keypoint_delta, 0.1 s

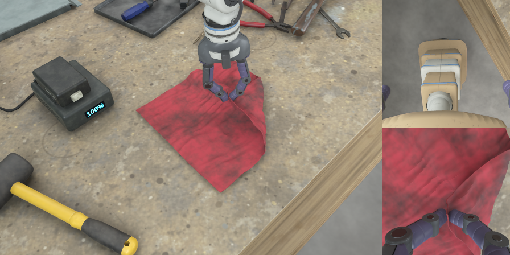R 33 529 535, 6 100 1, 100 -6 6, 0, tips 0 -6 148, 0 10 148. L 285 237 144, 0 100 0, -18 0 98, 126, tips 0 75 146, 0 -74 147. Camera 594, -6 76 65, 100 7 0

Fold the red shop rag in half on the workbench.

R490481486486499496494500503t500515493i500479490 L500500500500500500500500500
